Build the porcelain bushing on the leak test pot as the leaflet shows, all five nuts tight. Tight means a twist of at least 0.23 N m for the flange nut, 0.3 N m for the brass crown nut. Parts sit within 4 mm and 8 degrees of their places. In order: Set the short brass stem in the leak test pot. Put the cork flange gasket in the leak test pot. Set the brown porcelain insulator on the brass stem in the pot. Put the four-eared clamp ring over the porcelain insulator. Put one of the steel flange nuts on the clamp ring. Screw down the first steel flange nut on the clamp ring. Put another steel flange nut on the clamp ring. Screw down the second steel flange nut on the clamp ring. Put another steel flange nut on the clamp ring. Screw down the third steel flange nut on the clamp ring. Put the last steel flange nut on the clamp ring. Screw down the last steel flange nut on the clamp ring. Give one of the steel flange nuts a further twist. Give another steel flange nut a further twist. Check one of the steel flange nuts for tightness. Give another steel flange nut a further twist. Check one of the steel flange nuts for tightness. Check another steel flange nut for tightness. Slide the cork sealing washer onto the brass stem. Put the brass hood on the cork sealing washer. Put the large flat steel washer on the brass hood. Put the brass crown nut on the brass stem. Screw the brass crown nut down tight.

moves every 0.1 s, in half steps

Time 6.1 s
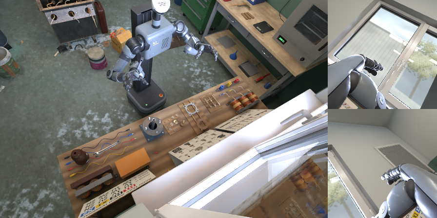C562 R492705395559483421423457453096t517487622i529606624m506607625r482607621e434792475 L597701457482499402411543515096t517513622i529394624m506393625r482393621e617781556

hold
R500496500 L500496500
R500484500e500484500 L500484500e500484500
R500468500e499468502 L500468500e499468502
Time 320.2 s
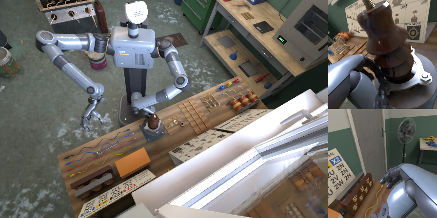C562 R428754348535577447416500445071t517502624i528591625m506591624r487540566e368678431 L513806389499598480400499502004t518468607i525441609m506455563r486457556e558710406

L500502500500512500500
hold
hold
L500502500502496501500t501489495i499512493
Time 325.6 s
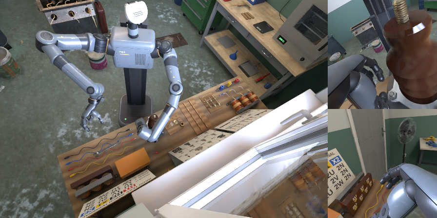C562 R428754347535577447416500445071t517502624i528591625m506591624r487540566e368679432 L503802369517598510553499415011t518473607i526434609m506456575r487460567e552729407

L517504490499470502500
L511504491499476502500
L506502495500486500500
hold
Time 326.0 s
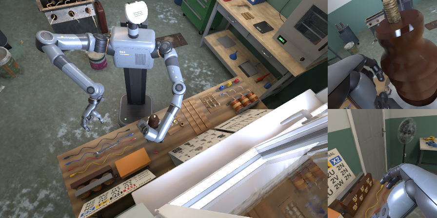C562 R428754348535577447416500445071t517502624i528591625m506591624r487540566e368679432 L506803367514598513568500426011t518473607i526434609m506456575r487460567e556730409

hold
hold
L502506501
L503514502498500499500
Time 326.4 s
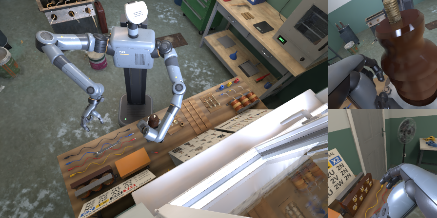C562 R428754348535577447416500445071t517502624i528591625m506591624r487540566e368679432 L506803367515598513568499426011t518473607i526434609m506456575r487460567e556731409

L503518502
L502514501
L502508501
hold
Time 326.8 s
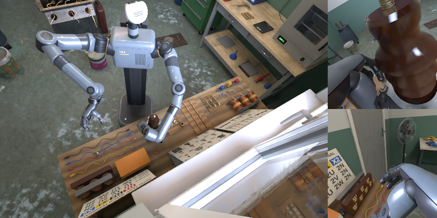C562 R428754347535577447416500445071t517502624i528591625m506591624r487540566e368679432 L506806367515598512568499426011t518473607i526434609m506456575r487460567e556732409

hold
Lt500497500i500502500
Lt500495500i500505500
hold
Li500505500
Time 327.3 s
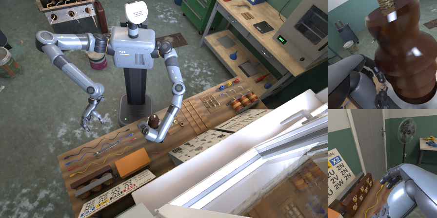C562 R428754348535577447416500445071t517502624i528591625m506591624r487540566e368679432 L507806367515598512568499426006t518470608i525438609m506456575r487460567e556732409

Lt500501500i500505500
Lt500504500i500505500
Lt501495497i500506496m500500499r500500499
Lt502485493i499513491m500500497r500500497
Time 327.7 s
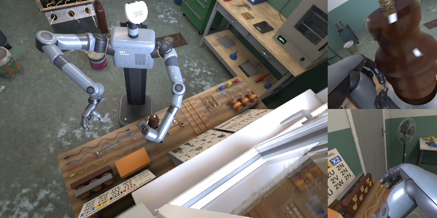C562 R428754348535577447416500445071t517502624i528591625m506591624r487540566e368679432 L506806368515598512568499426005t518471607i525442609m506456575r487460567e556732409

L501502498t503479489i499518486
Lt503480490m500500497r500500497
Lt503479489i498521486m500500497r500500497
Lm500500497r500500497
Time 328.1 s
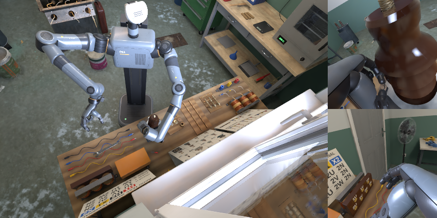C562 R428754348535577447416500445071t517502624i528591625m506591624r487540566e368679432 L506806367515598512568499426004t518469607i525441609m506456571r487460563e556732409

Lt503479489m500500497r500500497
Lm500500497r500500497
L500502500500514500500
L500504500500528500500m500500497r500499498
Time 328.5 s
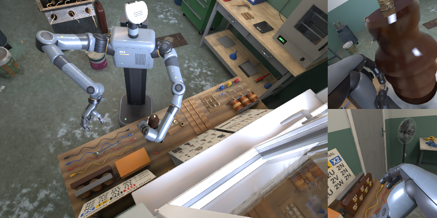C562 R428754348535577447416500445071t517502624i528591625m506591624r487540566e368679431 L506806367515598511565499424003t518469607i525441609m506456567r487460559e555732409

L500504500500534500500
L500504500500532500500
L500504500500522500500m500499498r500499499
hold
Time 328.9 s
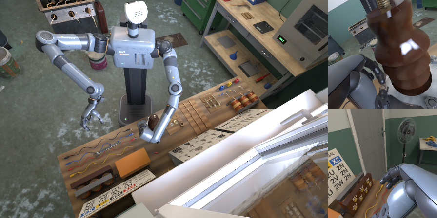C562 R428754348535577447416500445071t517502624i528591625m506591624r487540566e368679431 L506806367517598508548499412004t519469607i525441609m506456565r487459558e550731407

hold
hold
L502504501500518500500
L502504501500530500500
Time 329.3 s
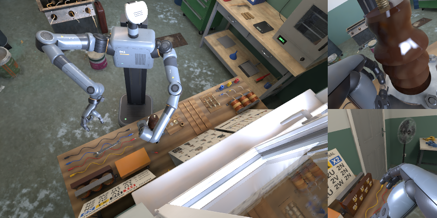C562 R428754348535577447416500445071t517502624i528591625m506591624r487540566e368679431 L506806368517598507543498410004t519469607i525441609m506455564r487458557e549730407

L502504501501524498500
L500504500
hold
hold
